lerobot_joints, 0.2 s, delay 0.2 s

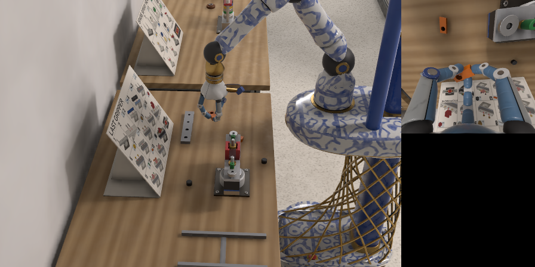R joints -9 27 13 104 -9 50 -28, 493 148 1008, 2 -1 -100, 58 81 1, 18, tips 0 -18 145, 14 8 144, -15 8 145. Torso joints 594. Base. Camera 408 1770 2142, 7 -80 -60, -100 -7 -2
{"j1.pos": -8.5, "j2.pos": 27.0, "j3.pos": 13.5, "j4.pos": 103.6, "j5.pos": -8.8, "j6.pos": 49.6, "j7.pos": -28.3, "grip.pos": 13, "thumb_x.pos": 0.0, "thumb_y.pos": -18.5, "thumb_z.pos": 145.0, "index_x.pos": 13.5, "index_y.pos": 7.7, "index_z.pos": 144.2, "middle_x.pos": -15.2, "middle_y.pos": 8.3, "middle_z.pos": 145.1, "t1.pos": 594.5, "forward.pos": 0.0, "left.pos": 0.0, "turn_left.pos": 0.0}

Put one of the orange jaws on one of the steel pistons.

{"j1.pos": -21.0, "j2.pos": 24.1, "j3.pos": 12.7, "j4.pos": 101.6, "j5.pos": -7.1, "j6.pos": 54.7, "j7.pos": -3.7, "grip.pos": 2, "thumb_x.pos": 0.0, "thumb_y.pos": -9.2, "thumb_z.pos": 140.4, "index_x.pos": 4.4, "index_y.pos": 1.3, "index_z.pos": 138.6, "middle_x.pos": -3.8, "middle_y.pos": -0.2, "middle_z.pos": 138.8, "t1.pos": 594.5, "forward.pos": 0.1, "left.pos": 0.0, "turn_left.pos": 0.0}
